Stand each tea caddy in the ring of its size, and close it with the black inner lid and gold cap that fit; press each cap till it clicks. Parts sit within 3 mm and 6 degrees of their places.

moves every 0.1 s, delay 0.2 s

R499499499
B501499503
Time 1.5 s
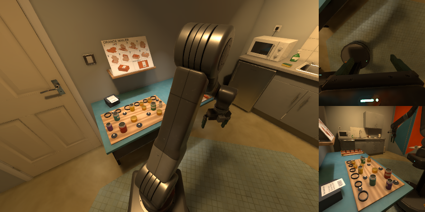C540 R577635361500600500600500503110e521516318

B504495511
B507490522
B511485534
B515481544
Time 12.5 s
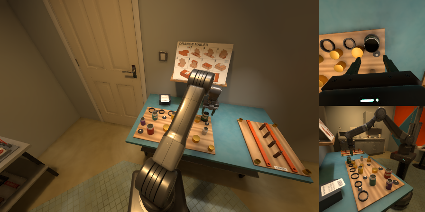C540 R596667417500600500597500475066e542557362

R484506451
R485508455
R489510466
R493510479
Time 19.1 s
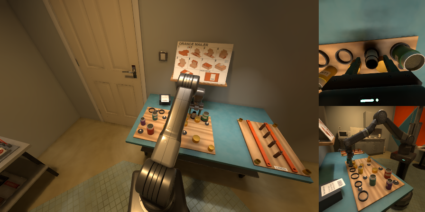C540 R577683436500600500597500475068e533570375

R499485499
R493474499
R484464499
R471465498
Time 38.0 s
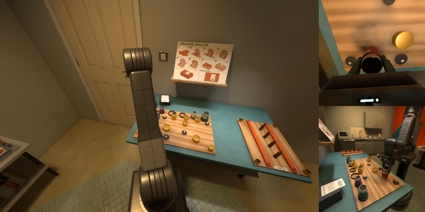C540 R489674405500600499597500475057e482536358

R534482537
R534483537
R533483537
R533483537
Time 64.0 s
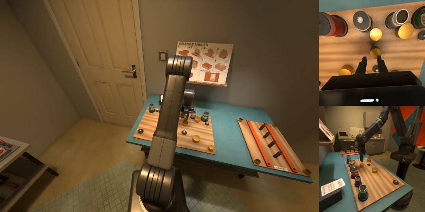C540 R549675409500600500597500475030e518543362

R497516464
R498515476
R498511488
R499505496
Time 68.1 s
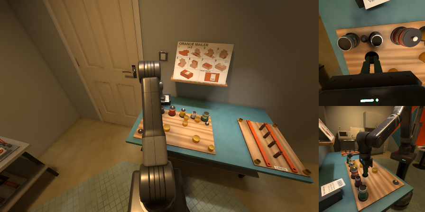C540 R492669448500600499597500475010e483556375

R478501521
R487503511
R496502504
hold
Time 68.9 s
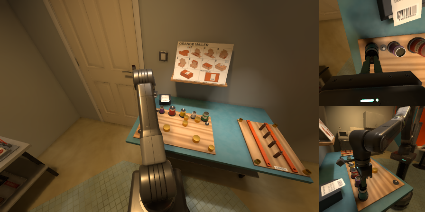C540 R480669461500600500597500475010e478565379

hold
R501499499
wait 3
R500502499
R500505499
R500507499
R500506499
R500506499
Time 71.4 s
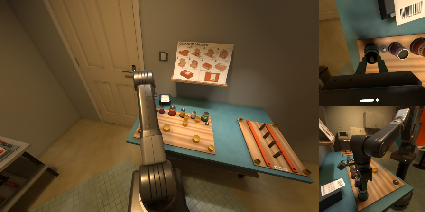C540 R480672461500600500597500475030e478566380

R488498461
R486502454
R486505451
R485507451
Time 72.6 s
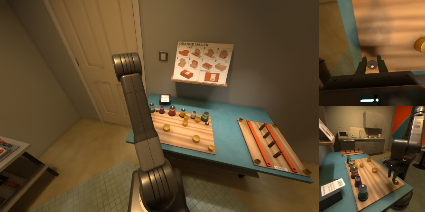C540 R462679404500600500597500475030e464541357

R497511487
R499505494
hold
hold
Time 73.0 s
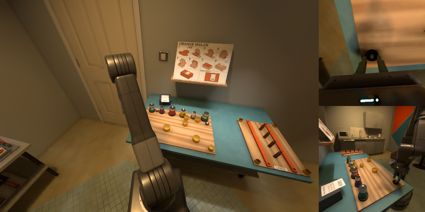C540 R460684397500600500597500475030e461542357

hold
R501506500
R501513500
R501514500
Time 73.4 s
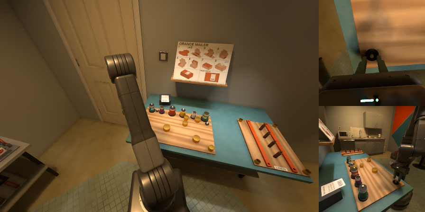C540 R460686397500600500597500475030e461543358

R501510499
hold
hold
R500500499
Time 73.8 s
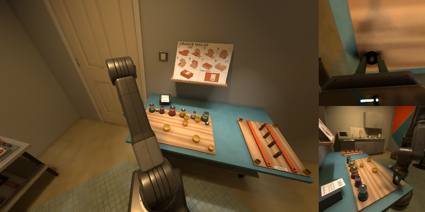C540 R460690397500600500597500475030e460546360

hold
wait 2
R501499499500500500470
hold
hold
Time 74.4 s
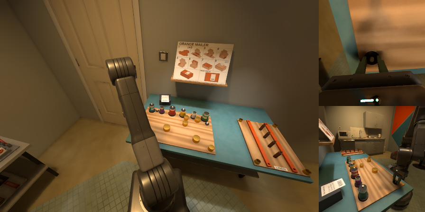C540 R460690397500600500597500475030e460546360

hold
hold
hold
R502495500
R506486501
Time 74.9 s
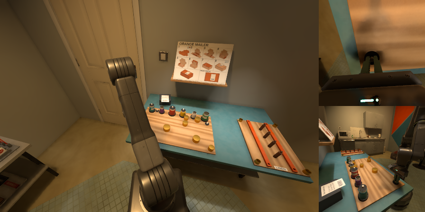C540 R460690397500600500597500475010e460546360

R517480503
R533478507
R545481511
R550485512
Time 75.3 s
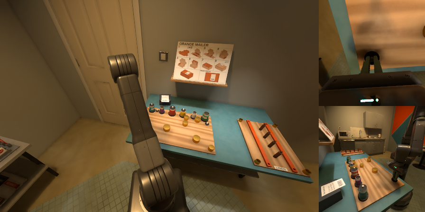C540 R468682399500600500597500475010e467541358

R552489512
R552491512
R552492512
R552493512
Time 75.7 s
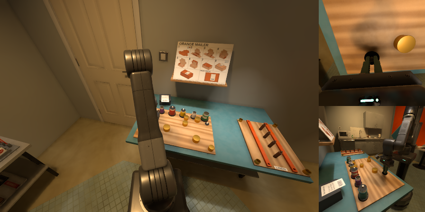C540 R490677404499600499597501475010e481538359

R552493512
R552493512
R552493512
R552494512
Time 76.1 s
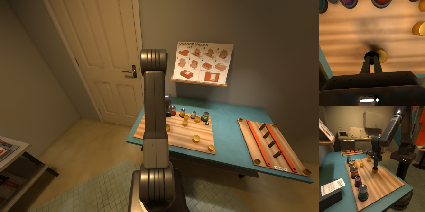C540 R512674410499600500597501475010e496539361

R552494512
R551493512
R551493512
R551493512
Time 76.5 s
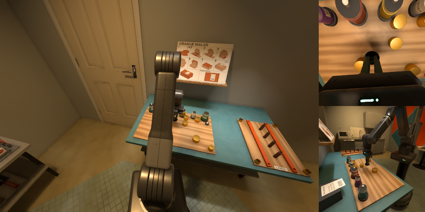C540 R535672415499600500597501475010e509542362

R551493512
R551493512
R551493512
R551493512
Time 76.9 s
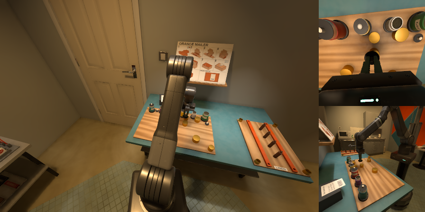C540 R558669421499600499597500475010e521547364

R551494512
R551495512
R551496512
R550497512
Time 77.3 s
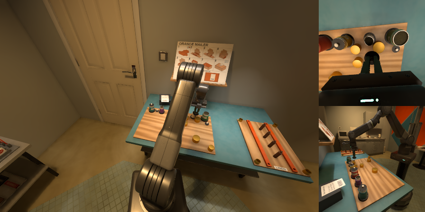C540 R581667426499600499597500475010e533556366

R542500510
R530503506
R517504503
hold
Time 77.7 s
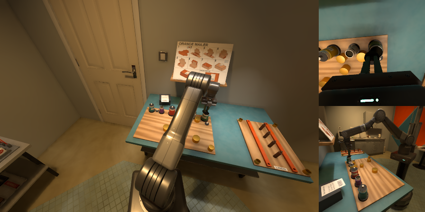C540 R599667430499600499597500475010e543568368

hold
hold
hold
hold
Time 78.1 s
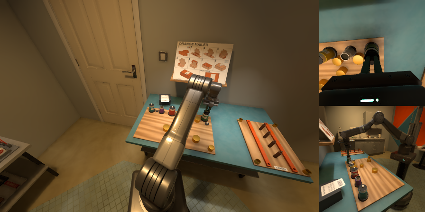C540 R601668431500600500597500475010e544569369

R498499500
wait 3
R499501499
R499504498
R499506498
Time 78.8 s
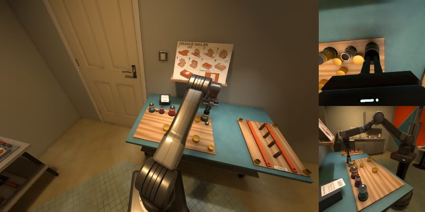C540 R601668431500600500597500475010e544569369

R499506499
R499505499
R499504499
R499502499
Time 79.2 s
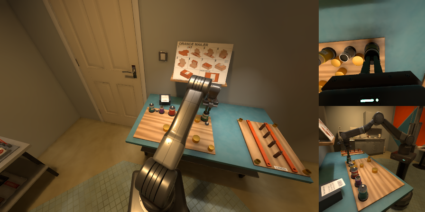C540 R601671431500600499597500475010e545571369

hold
hold
R499499499500500500520
hold
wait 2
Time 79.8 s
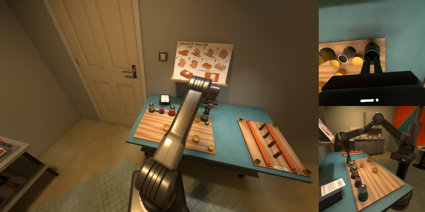C540 R600672431500600500597500475010e545571370

hold
hold
R500495499
R499488499
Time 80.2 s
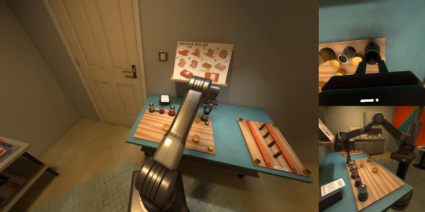C540 R600672430500600499597500475030e545571370

R499485492
R500487481
R501496472
R502508469
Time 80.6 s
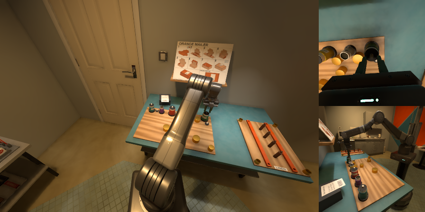C540 R601667425500600500597500475030e544566367

R501521474
R500533483
R500534491
R500526496
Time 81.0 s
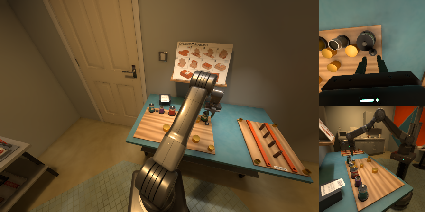C540 R601676417500600500597500475030e547564364

R499514498
hold
hold
hold
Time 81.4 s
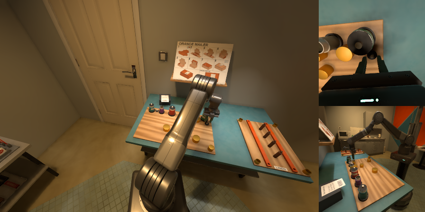C540 R601684416500600500597500475030e548568366

hold
R500506499
R500513499
R500513499
R499509499
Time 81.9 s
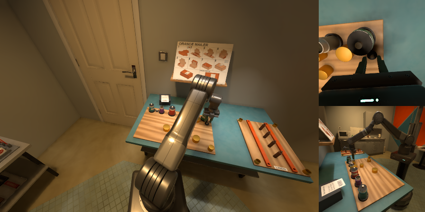C540 R602686416500600499597500475030e549570367

R499504499
hold
hold
R499499500501500500470
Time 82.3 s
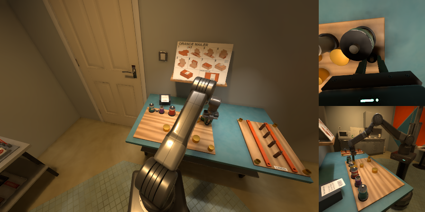C540 R601690415500600499597500475030e549572367

hold
hold
hold
hold
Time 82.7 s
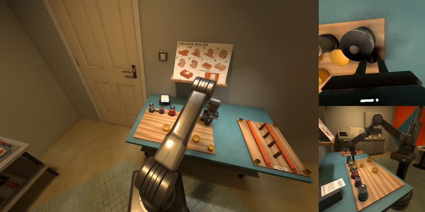C540 R601690416499600500597501475011e549572367

hold
R500497499
R499489499
R498478499
R495465501
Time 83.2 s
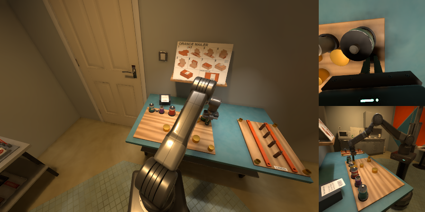C540 R601688416499600500597501475010e549570366

R490456503
R479455507
R468462511499500500500
R458476515
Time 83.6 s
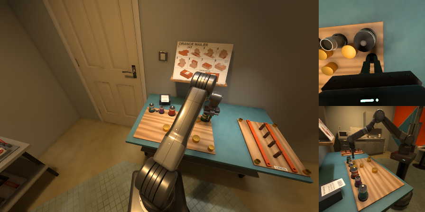C540 R598673417500600501597500475010e543559363

R453489517
R451495518
R450496518
R449496518
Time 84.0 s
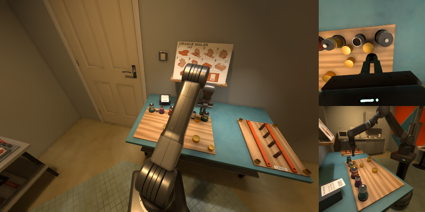C540 R578665425500600499597500475010e531553365

R450497518
R450497518
R450496518
R450496519
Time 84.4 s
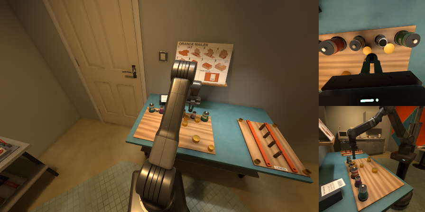C540 R559664433500600499597500475010e519551368

R450497519
R450497518
R450497518
R450499518
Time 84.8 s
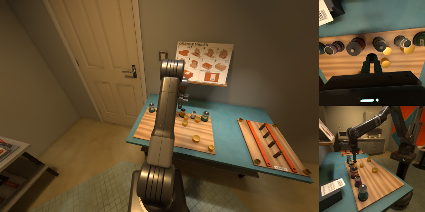C540 R537663441500600499597500475010e507551371

R451502518
R452506518
R456511516
R469515511
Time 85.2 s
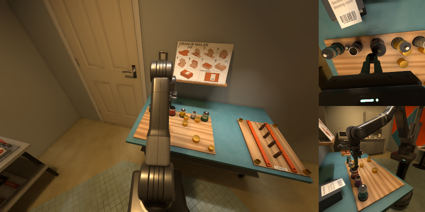C540 R513663451500600499597500475010e496555375

R483515506
R494509502
R499502500
hold
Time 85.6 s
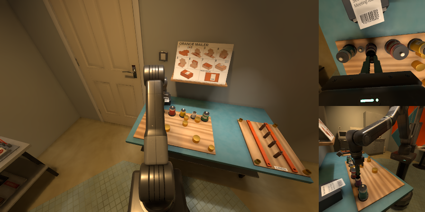C540 R504669455500600499597500475010e491560378

hold
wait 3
R501499499
hold
hold
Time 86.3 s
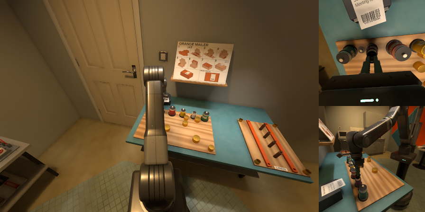C540 R504669455500600500597500475010e491560378

hold
R500503499
R500506500
R500507500
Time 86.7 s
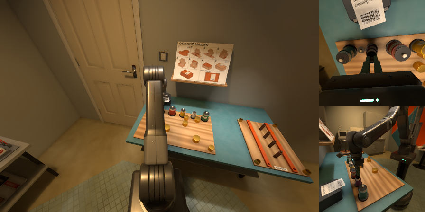C540 R505670455500600500597500475010e491561378

R500506499
R500505499
R500505499
hold
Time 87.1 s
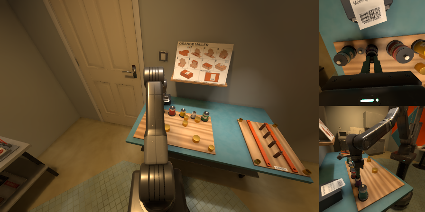C540 R505673455500600499597500475010e491563379

hold
hold
R500500499500500500520
hold
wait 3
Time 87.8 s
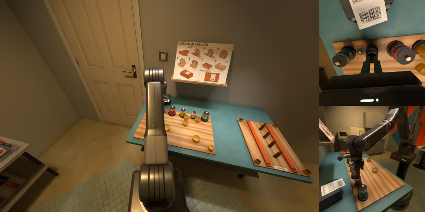C540 R505674455500600500597500475010e491563379

hold
R500496499
R500491499501498500500
R499484500501492500500
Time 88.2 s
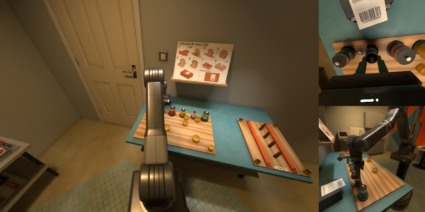C540 R505674455500600499597500475030e491563379

R496478500500483500500
R491478502500476500500
R484484504500471500500
R481495505500469500500
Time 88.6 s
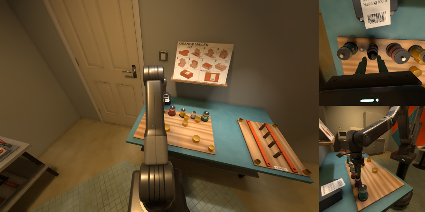C540 R503666455500600500600500498030e490559377

R482507504500469500500
R486518504500469500500
R490527502500468500500
R493531501500469500500
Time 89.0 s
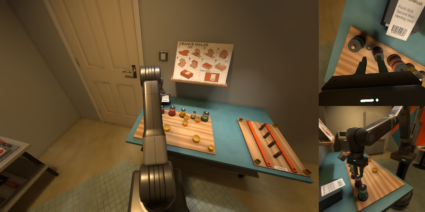C540 R495670458500600500587500550030e486562379

R496530500501470500500
R499524500501475500500
R500517499500484500500
R500510499500492500500
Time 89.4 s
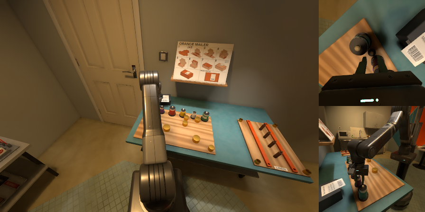C540 R493681458500600500562500578030e485570382

hold
hold
hold
R500506500
R500513500
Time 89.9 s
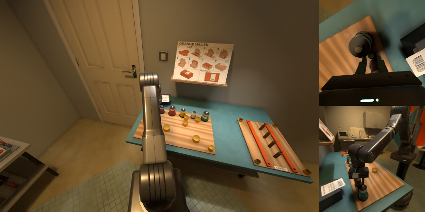C540 R493684458500600500556500583030e485571383

R500514499
R500510499
R500504499
R500501499
